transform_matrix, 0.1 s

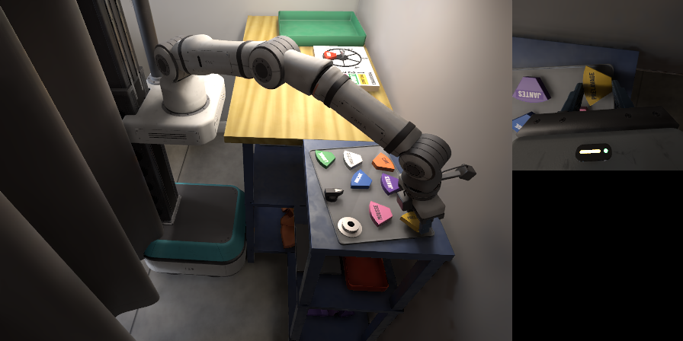R 722 -446 898, 31 7 -95, 21 -98 0, 50. Base. Camera 365 -911 1517, -5 70 -72, 100 7 0
matrix: 0.929 0.207 0.306 0.722 0.196 -0.978 0.066 -0.446 0.313 -0.001 -0.950 0.898; gripper: 0.050
base: 0.000 0.000 0.000

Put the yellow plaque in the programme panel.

matrix: 0.929 0.208 0.307 0.720 0.197 -0.978 0.066 -0.434 0.314 -0.001 -0.950 0.938; gripper: 0.041
